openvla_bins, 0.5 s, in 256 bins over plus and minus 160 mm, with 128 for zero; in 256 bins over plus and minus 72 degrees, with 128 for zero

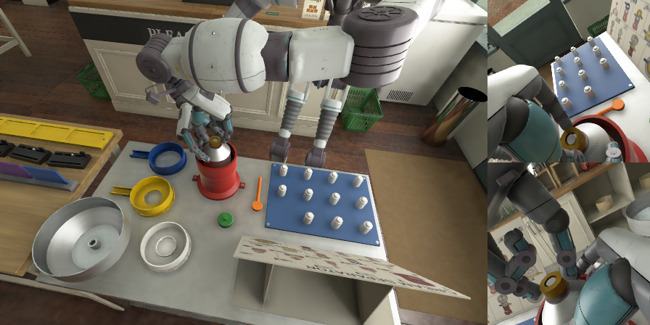R -94 -47 740, 74 67 12, -49 65 -58, 49, tips 25 11 153, 23 106 155, 9 56 79. L -85 -74 701, -3 64 77, -100 -5 0, 18, tips 22 -31 153, 23 -83 155, 9 -55 79. Camera 712, 3 -64 -77

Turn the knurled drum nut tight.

128 128 128 128 128 128 73 128 130 127 128 126 128 128 128 128 128 128 128 129 111 107 45 128 129 128 128 127 128 128 128 128
